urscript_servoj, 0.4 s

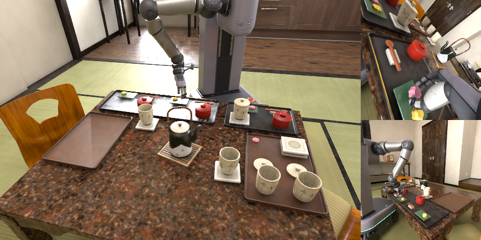R joints 35 95 43 126 -64 57 -37, 101 -308 376, 0 0 -100, 99 -13 0, 25, tips 13 20 105, 20 58 105, 5 57 105, -8 35 50. Torso joints 446. Base. Camera 1159 -591 996, -79 20 -58, 26 97 -3
servoj([0.6065, 1.6625, 0.7537, 2.1945, -1.1121, 0.9963, -0.6522])
rq_move(176)
set_thumb([0.013, 0.020, 0.105])
set_index([0.020, 0.058, 0.105])
set_middle([0.005, 0.057, 0.105])
set_ring([-0.008, 0.035, 0.050])
set_torso([0.446])
set_base([0.000, 0.000, 0.0000])

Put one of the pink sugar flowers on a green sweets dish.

servoj([0.6101, 1.5584, 0.7359, 2.1172, -1.0813, 1.0382, -0.6193])
rq_move(221)
set_thumb([0.014, 0.026, 0.104])
set_index([0.020, 0.055, 0.105])
set_middle([0.005, 0.054, 0.105])
set_base([0.000, 0.000, 0.0001])
